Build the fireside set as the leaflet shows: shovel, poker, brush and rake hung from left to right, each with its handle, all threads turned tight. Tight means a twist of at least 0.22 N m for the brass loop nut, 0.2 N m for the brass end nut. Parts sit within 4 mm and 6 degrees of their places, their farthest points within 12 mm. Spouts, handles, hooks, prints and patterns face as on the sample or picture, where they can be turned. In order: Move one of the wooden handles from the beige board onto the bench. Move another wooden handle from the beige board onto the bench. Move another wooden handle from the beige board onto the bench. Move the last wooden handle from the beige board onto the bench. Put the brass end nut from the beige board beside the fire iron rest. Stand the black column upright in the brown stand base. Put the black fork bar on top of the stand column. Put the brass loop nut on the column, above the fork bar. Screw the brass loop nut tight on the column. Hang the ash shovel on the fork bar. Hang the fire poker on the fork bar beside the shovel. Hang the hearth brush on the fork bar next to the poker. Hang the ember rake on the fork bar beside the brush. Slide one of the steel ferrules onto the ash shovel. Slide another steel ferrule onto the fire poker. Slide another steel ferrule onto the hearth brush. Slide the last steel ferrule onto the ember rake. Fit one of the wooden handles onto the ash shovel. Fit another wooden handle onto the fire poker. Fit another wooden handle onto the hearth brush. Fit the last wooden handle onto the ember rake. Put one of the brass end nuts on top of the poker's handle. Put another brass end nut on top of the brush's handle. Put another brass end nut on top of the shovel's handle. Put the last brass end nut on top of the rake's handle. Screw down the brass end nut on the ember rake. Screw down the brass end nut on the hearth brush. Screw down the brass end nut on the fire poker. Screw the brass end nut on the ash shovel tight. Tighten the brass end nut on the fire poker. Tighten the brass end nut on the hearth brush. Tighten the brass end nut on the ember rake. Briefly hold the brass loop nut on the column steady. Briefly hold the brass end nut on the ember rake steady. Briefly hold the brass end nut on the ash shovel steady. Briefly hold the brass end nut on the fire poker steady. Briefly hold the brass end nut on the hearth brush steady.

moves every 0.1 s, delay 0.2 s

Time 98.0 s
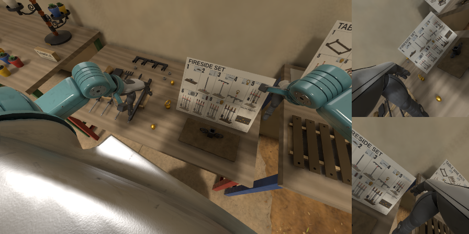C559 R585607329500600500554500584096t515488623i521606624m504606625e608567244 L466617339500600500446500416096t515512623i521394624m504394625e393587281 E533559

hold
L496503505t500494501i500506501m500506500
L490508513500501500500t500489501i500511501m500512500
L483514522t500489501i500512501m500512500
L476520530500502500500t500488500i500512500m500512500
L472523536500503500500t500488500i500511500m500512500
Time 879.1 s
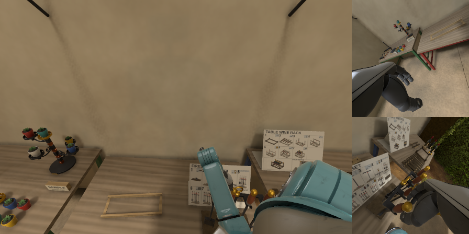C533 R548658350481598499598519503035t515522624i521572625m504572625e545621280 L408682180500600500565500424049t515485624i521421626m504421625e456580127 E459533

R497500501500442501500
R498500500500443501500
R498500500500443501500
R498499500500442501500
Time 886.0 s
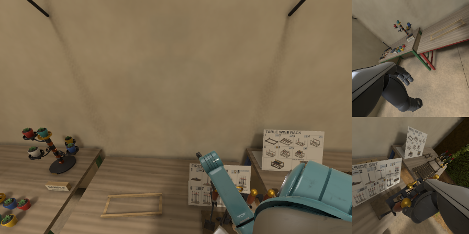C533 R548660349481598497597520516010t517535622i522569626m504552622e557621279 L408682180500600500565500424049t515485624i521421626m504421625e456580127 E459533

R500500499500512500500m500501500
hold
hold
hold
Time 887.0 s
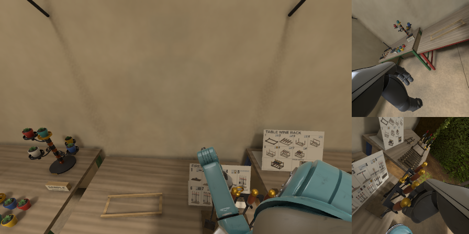C533 R548660349481598504597519483010t518535622i521568626m505553622e545621281 L408682180500600500565500424049t515485624i521421626m504421625e456580127 E459533

hold
hold
Rt503523490i498471488
Rt501509497i499488497
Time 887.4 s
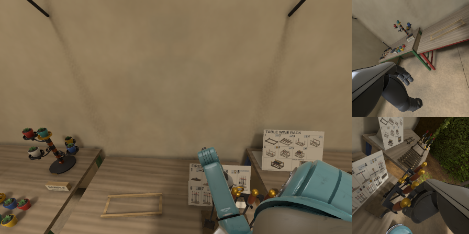C533 R549660349481598504597519483010t517535622i521568626m505553623e545621281 L408682180500600500565500424049t515485624i521421626m504421625e456580127 E459533

Rt500499500i503501500
Rt499488504i504516505m500506501
Rt498483504i502517503m500515502
Rt498485503i501512500m500516502
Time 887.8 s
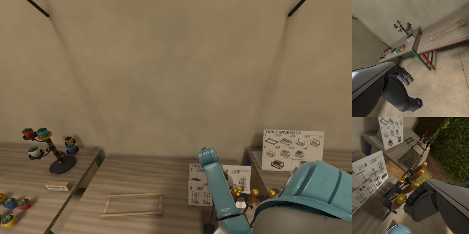C533 R549660349481598504597519483003t517540621i520563624m505554623e545621281 L408682180500600500565500424049t515485624i521421626m504421625e455580127 E459533

Rt499488501i500505499
Rt499494500i500500499m500506500
Rt500498500i500496500
Rm500501500
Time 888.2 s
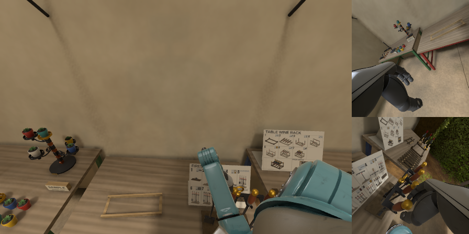C533 R549660349481598504597519483036t515522624i521576625m505570625e545621281 L408682180500600500565500424049t515485624i521421626m504421625e455580127 E459533

hold
Ri500499500
hold
hold
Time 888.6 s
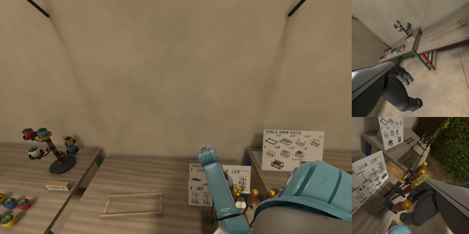C533 R549660349481598504597519483036t515521624i521572626m505572625e545621281 L408682180500600500565500424049t515485624i521421626m504421625e456580127 E459533

hold
hold
hold
hold
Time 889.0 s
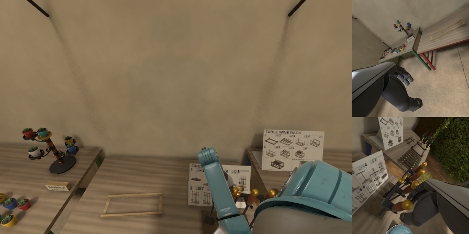C533 R549660349481598504597519483035t515522624i521572626m505572625e545621281 L408682180500600500565500424049t515485624i521421626m504421625e455580127 E459533

hold
hold
hold
hold
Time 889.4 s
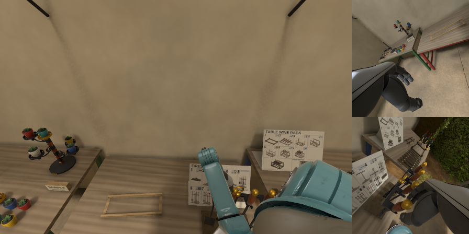C533 R549660349481598504597519483035t515522624i521572626m505572625e545621281 L408682180500600500565500424049t515485624i521421626m504421625e455580127 E459533

hold
hold
R500489501e480500501
R500478503t500497500i500503500m500503500e466498501
R498478509505497502500t500491500i500508500m500509500e480498502
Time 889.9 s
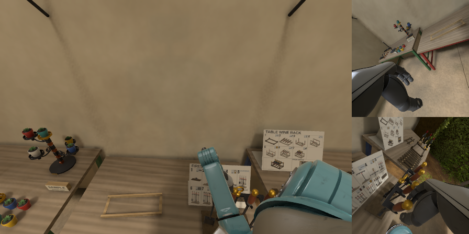C533 R549660349481598504597519483035t515522624i521572626m505572625e545621281 L408682180500600500565500424049t515485624i521421626m504421625e455580127 E459533

R497486518512495503500t500486500i500513500m500514500e505500500
R498497524516494503500t500483500i500516500m500517500e521502497
R499504527517493504500t500482500i500517500m500517500e521502495
R497508528517492505500t500483500i500514500m500517500e519501493
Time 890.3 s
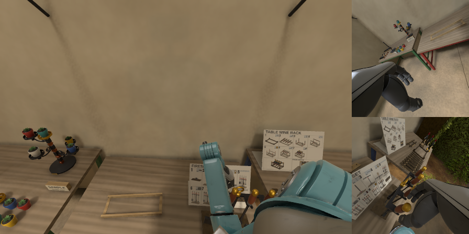C533 R548652353479597511597523488051t515514624i521580626m505580625e539621281 L408683180500600500565500424049t515485624i521421626m504421625e456580127 E459533

R496509528517492505500t500485498i500514498m500515500e517501492
R497509527518493505500e513501492
R498509527518493505500e510500492
R498509526518493505500t500499500i500502500e510500492
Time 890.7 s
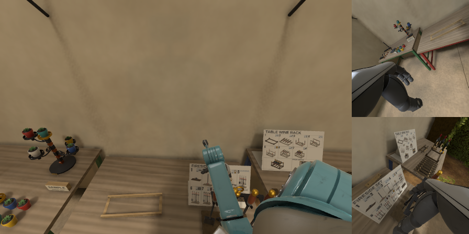C533 R547655366470590531595529505095t515491624i521600625m504602626e547622279 L408682180500600500565500424049t515485624i521421626m504421625e456580127 E459533

R497508524518492505500
R497506519518492505500
R498504513518493504500
R498503506518493504500
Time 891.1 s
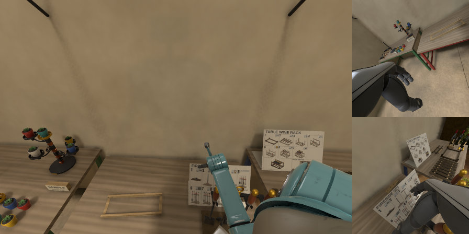C533 R545657378460578549592533523096t515488623i521606624m504606625e551622276 L408682180500600500565500424049t515485624i521421626m504421625e455580127 E459533

R497500500518493505500
R496498493517493505500
R496495488517493505500
R496493482518492505500
